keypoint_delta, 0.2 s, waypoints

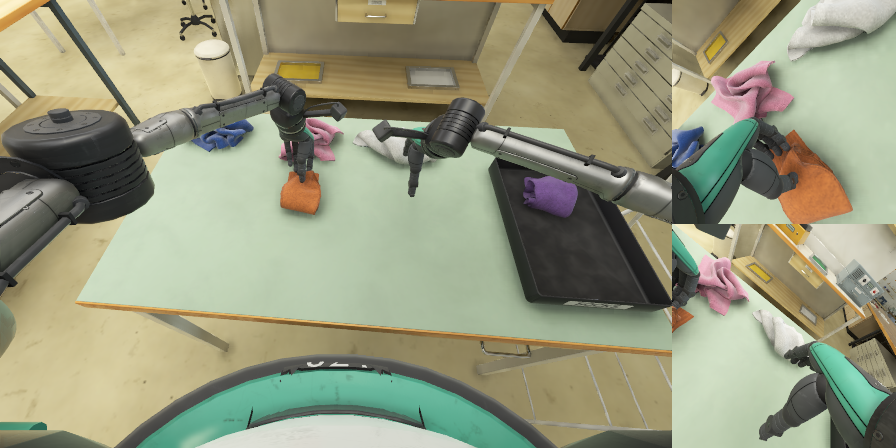R 164 455 434, 0 100 0, 8 0 100, 96, tips 15 -12 123, 21 106 124, 4 106 126, -13 107 122, -27 102 103. L -80 525 491, -5 91 -42, -11 -42 -90, 33, tips 15 -22 124, 21 -70 125, 4 -71 125, -12 -71 122, -27 -72 109. Base. Head 0 54. Camera 1371, 0 84 54, 100 0 0

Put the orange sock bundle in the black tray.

R499500500499500501500500501t500500500i500500500m500500500r500500500l499503498 L500487508501504506500499499t500499500i500500500m500499500r500500500l499501501 B500500500 E500499
